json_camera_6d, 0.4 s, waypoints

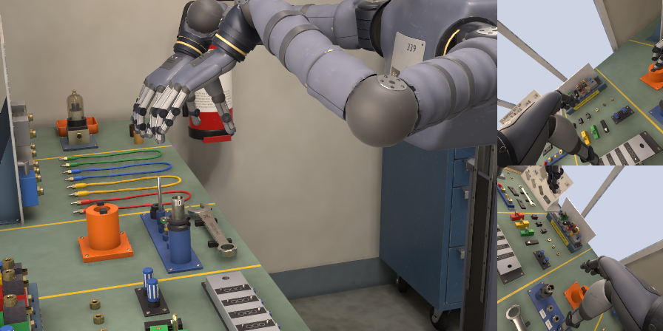R -146 -77 1586, 2 95 32, -74 23 -63, 96, tips 15 -12 123, 21 106 124, 4 106 125, -13 107 122, -28 104 102. L -87 -58 1336, 2 95 31, 97 -10 23, 96, tips 15 12 123, 21 -106 124, 4 -106 125, -13 -107 122, -28 -104 102. Base. Camera 697, -2 -95 -31
{"right": {"position": [-0.146, -0.077, 1.586], "rotation": [0.668, 0.222, -0.711, -0.744, 0.227, -0.628], "gripper": 0.096, "thumb": [0.015, -0.012, 0.123], "index": [0.021, 0.106, 0.124], "middle": [0.004, 0.106, 0.125], "ring": [-0.013, 0.107, 0.122], "little": [-0.028, 0.104, 0.102]}, "left": {"position": [-0.087, -0.058, 1.336], "rotation": [-0.253, -0.300, 0.920, 0.967, -0.099, 0.234], "gripper": 0.096, "thumb": [0.015, 0.012, 0.123], "index": [0.021, -0.106, 0.124], "middle": [0.004, -0.106, 0.125], "ring": [-0.013, -0.107, 0.122], "little": [-0.028, -0.104, 0.102]}, "base": [0.000, 0.000, 0.000]}

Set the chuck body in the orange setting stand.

{"right": {"position": [-0.145, -0.069, 1.585], "rotation": [0.695, 0.213, -0.686, -0.718, 0.236, -0.654], "gripper": 0.094, "thumb": [0.015, -0.007, 0.125], "index": [0.021, 0.103, 0.125], "middle": [0.004, 0.105, 0.125], "ring": [-0.013, 0.103, 0.122], "little": [-0.028, 0.102, 0.103]}, "left": {"position": [-0.086, -0.058, 1.336], "rotation": [-0.253, -0.299, 0.920, 0.967, -0.099, 0.234], "gripper": 0.096, "thumb": [0.015, 0.012, 0.123], "index": [0.021, -0.106, 0.124], "middle": [0.004, -0.106, 0.125], "ring": [-0.013, -0.107, 0.122], "little": [-0.028, -0.104, 0.102]}, "base": [0.000, 0.000, 0.000]}
